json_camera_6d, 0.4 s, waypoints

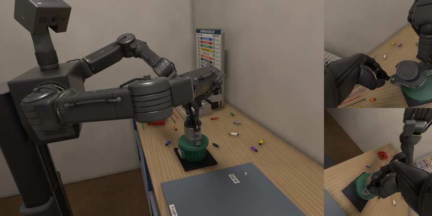R 122 32 849, 8 92 37, -40 -31 86, 20, tips 13 23 104, 20 56 105, 5 57 105, -9 35 47, -18 35 43. L 114 -15 981, 9 92 38, -91 23 -35, 20, tips 12 -24 104, 20 -57 105, 5 -55 104, -8 -35 47, -18 -35 43. Base. Camera 604, -9 -92 -37
{"right": {"position": [0.122, 0.032, 0.849], "rotation": [-0.911, 0.219, -0.348, -0.404, -0.311, 0.860], "gripper": 0.020, "thumb": [0.013, 0.023, 0.104], "index": [0.020, 0.056, 0.105], "middle": [0.005, 0.057, 0.105], "ring": [-0.009, 0.035, 0.047], "little": [-0.018, 0.035, 0.043]}, "left": {"position": [0.114, -0.015, 0.981], "rotation": [0.413, 0.311, -0.856, -0.907, 0.230, -0.354], "gripper": 0.020, "thumb": [0.012, -0.024, 0.104], "index": [0.020, -0.057, 0.105], "middle": [0.005, -0.055, 0.104], "ring": [-0.008, -0.035, 0.047], "little": [-0.018, -0.035, 0.043]}, "base": [0.000, 0.000, 0.000]}

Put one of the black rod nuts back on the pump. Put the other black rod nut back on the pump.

{"right": {"position": [0.140, 0.027, 0.877], "rotation": [-0.859, 0.267, -0.436, -0.502, -0.280, 0.818], "gripper": 0.006, "thumb": [0.014, 0.039, 0.099], "index": [0.019, 0.048, 0.103], "middle": [0.005, 0.048, 0.102], "ring": [-0.008, 0.035, 0.047], "little": [-0.018, 0.035, 0.043]}, "left": {"position": [0.117, -0.009, 0.977], "rotation": [0.413, 0.308, -0.857, -0.906, 0.232, -0.354], "gripper": 0.005, "thumb": [0.014, -0.041, 0.099], "index": [0.018, -0.047, 0.102], "middle": [0.005, -0.048, 0.102], "ring": [-0.009, -0.035, 0.047], "little": [-0.018, -0.034, 0.043]}, "base": [0.000, 0.000, 0.001]}
